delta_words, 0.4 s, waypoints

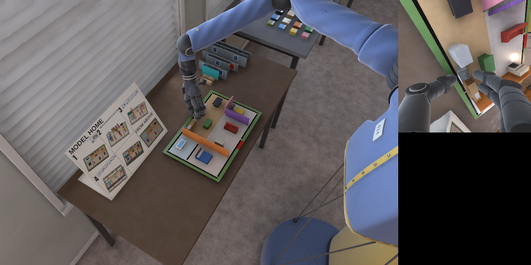R -13 1227 960, 13 91 -40, 50 -41 -77, 41, tips 0 -29 176, 15 27 178, -15 42 178. Base. Camera 1285, 1 82 57, 100 -1 0

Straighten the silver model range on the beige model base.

R right 1 down 3 near 1 close 9t500511500i500489500m500500500 B500500500
